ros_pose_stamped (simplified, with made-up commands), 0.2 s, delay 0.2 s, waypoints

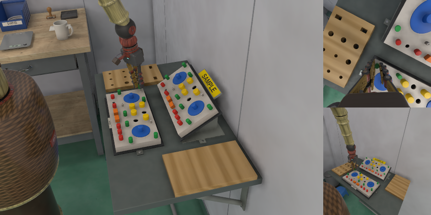R 484 415 70, 11 9 -99, 64 -77 0, 13. Base. Camera 547 -825 848, 2 80 -60, 100 -6 -4
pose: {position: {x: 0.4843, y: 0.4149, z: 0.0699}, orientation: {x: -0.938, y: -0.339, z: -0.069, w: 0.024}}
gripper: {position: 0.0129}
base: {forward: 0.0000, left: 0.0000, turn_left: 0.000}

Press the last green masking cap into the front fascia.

pose: {position: {x: 0.4831, y: 0.4142, z: 0.0451}, orientation: {x: -0.938, y: -0.339, z: -0.068, w: 0.026}}
gripper: {position: 0.0000}
